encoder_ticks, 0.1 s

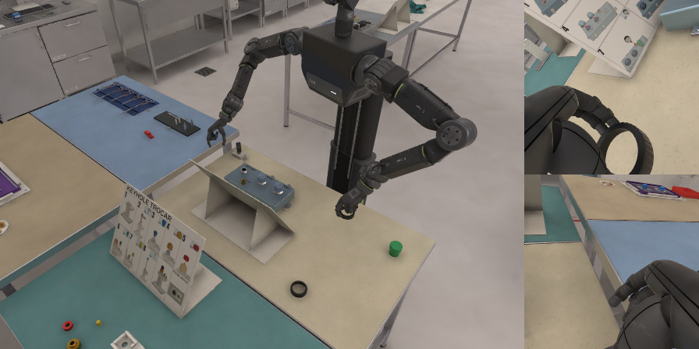R joints -2 70 -38 109 8 -30 106, 440 -334 160, 22 41 -88, 88 -47 0, 32, tips 13 8 104, 13 70 105, 5 37 62, -8 34 55, -18 33 50. L joints -20 80 -51 125 -29 -34 92, 243 294 112, 0 1 -100, -96 29 1, 52, tips 13 -4 105, 20 -69 105, 6 -69 105, -9 -35 48, -18 -35 44. Torso joints 923. Base. Camera 1085 931 1154, -44 -62 -64, -81 59 -2
2028,2843,1615,3288,2137,1704,3257,32,13,8,104,13,70,105,5,37,62,-8,34,55,-18,33,50,1820,2959,1466,3465,1713,1664,3095,52,13,-4,105,20,-69,105,6,-69,105,-9,-35,48,-18,-35,44,923,0,0,2048

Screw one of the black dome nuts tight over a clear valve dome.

2023,2844,1618,3298,2130,1695,3262,32,13,8,104,13,71,105,5,37,62,-8,34,55,-18,33,49,1813,2963,1468,3462,1698,1669,3111,37,14,-25,103,19,-58,104,5,-58,103,-9,-35,47,-18,-34,44,923,21,-38,2049
